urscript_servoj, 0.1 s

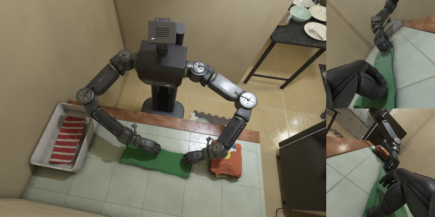R joints 82 33 -94 97 114 -35 -40, 491 37 885, 2 29 -96, 7 95 29, 59, tips 13 4 105, 18 76 105, 3 75 105, -11 76 102, -23 77 91. L joints 86 68 -100 95 140 -43 -72, 515 235 880, 10 -29 -95, -33 89 -31, 5, tips 13 -31 104, 18 -48 105, 3 -49 105, -11 -49 102, -23 -51 92. Torso joints 645. Base. Camera 760 122 1909, -46 -7 -89, -18 98 2
servoj([1.4355, 0.5816, -1.6337, 1.6898, 1.9879, -0.6148, -0.6964]) # right
rq_move(68) # right
set_thumb([0.013, 0.004, 0.105]) # right
set_index([0.018, 0.076, 0.105]) # right
set_middle([0.003, 0.075, 0.105]) # right
set_ring([-0.011, 0.076, 0.102]) # right
set_little([-0.023, 0.077, 0.091]) # right
servoj([1.4968, 1.1847, -1.7461, 1.6620, 2.4518, -0.7561, -1.2487]) # left
rq_move(238) # left
set_thumb([0.013, -0.031, 0.104]) # left
set_index([0.018, -0.048, 0.105]) # left
set_middle([0.003, -0.049, 0.105]) # left
set_ring([-0.011, -0.049, 0.102]) # left
set_little([-0.023, -0.051, 0.092]) # left
set_torso([0.645])
set_base([0.000, 0.000, 0.0000])

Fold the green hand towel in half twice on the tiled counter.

servoj([1.4351, 0.5813, -1.6316, 1.6882, 1.9906, -0.6168, -0.6972]) # right
rq_move(56) # right
set_thumb([0.013, 0.000, 0.105]) # right
set_ring([-0.011, 0.077, 0.103]) # right
set_little([-0.024, 0.078, 0.090]) # right
servoj([1.4980, 1.1838, -1.7450, 1.6581, 2.4524, -0.7590, -1.2488]) # left
rq_move(212) # left
set_thumb([0.010, -0.022, 0.106]) # left
set_middle([0.003, -0.048, 0.105]) # left
set_base([0.000, 0.000, -0.0001])
